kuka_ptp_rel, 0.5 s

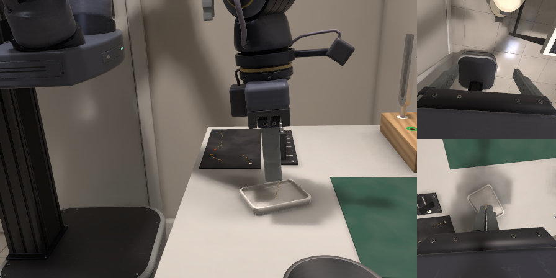R joints 39 64 -6 36 -11 61 -33, 538 -625 42, 7 -6 -100, -8 -100 5, 2. L joints -40 49 -1 84 -17 60 49, 439 -82 204, 0 0 -100, 0 -100 0, 110. Torso joints 518. Camera 489 -1102 269, -6 93 -35, 100 5 -5

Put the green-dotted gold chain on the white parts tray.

R: PTP_REL {A1 0.99, A2 1.70, A3 0.14, A4 -0.41, A5 0.09, A6 -1.35, A7 -0.80}
R: GRIP(0.0)
